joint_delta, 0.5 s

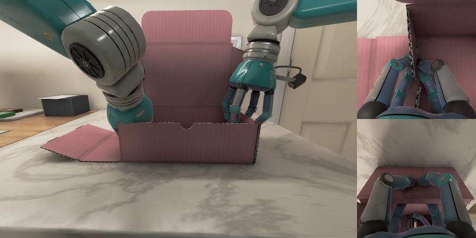R joints 90 42 -74 89 -81 81 105, 491 -90 51, -2 17 -99, -76 63 12, 13, tips 0 -12 119, 13 0 119, 0 14 120, -14 0 120. L joints 102 44 -102 120 -128 76 66, 493 137 19, 64 11 -76, 60 -69 40, 0, tips 0 6 123, 9 0 123, 0 -7 123, -8 0 122. Torso joints 375. Base. Head 6 15. Camera 169 10 145, 96 10 -26, 10 -99 0

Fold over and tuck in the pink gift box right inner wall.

R559405423438456592546487t500501500i494500498m500496499r504499499 L492492490502478503511500t500477483i467502472m502531472r531500474 B500500500
